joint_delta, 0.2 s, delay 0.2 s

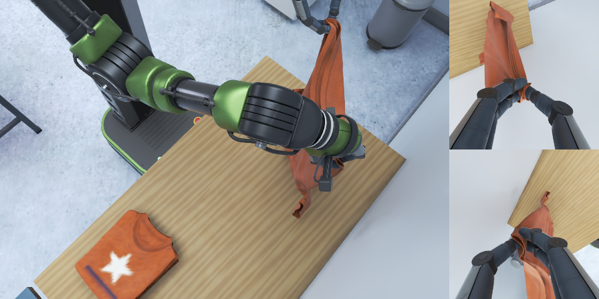R joints -8 39 84 29 -68 157, 761 -43 476, 24 27 -93, -77 -54 -35, 0, tips 0 -8 145, 12 0 146, -12 3 146. L joints -27 20 126 -64 -98 -115, 586 138 548, 60 13 -79, 30 88 37, 0, tips 0 4 145, 12 -4 147, -12 -7 148. Torso joints 816. Base. Camera 749 -345 1102, -23 26 -94, 74 67 1

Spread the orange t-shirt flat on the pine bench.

R476551524420390449500t500533478i500474484m500474484 L509442567570555488500t500468477i500526484m500529483 B500500500
